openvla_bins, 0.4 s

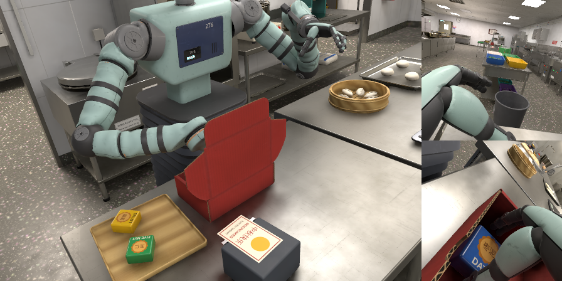R 60 84 982, 15 83 53, 77 -44 46, 76, tips 13 -5 105, 17 84 105, 3 84 106. L 286 -236 865, -27 85 -44, -82 3 57, 81, tips 13 10 103, 18 -89 104, 3 -89 105. Base. Camera 591, -10 -87 -49

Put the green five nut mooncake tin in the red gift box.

111 98 97 125 133 130 242 128 128 128 128 128 128 128 128 128 128 128 128 128 128 128 255 128 128 128 128 128 128 128 128 128 128 128 128
